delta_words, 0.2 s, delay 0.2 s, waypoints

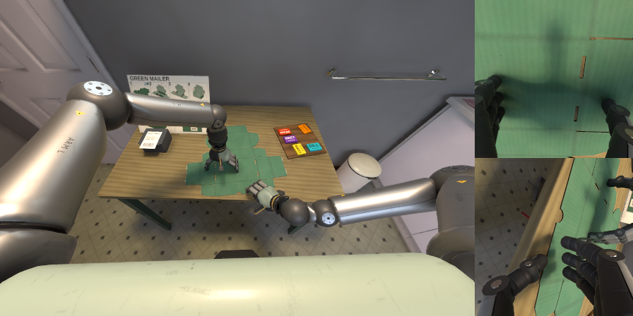R 71 634 286, -43 70 57, -40 -71 58, 17, tips 0 -17 144, 23 18 147, 0 18 147, -23 18 147. L -76 642 421, 0 100 -1, -100 0 -6, 126, tips 0 73 144, 23 -73 146, 0 -74 146, -23 -74 146. Base. Camera 1459, 0 80 60, 100 0 0

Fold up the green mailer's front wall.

R left 2 down 2 away 16 tipaway 0 open 10t500490503i500500500m500500500r500500500 L right 5 down 16 near 3 ccw 2 close 13t500495502i500505502m500505502r500505502 B500500500
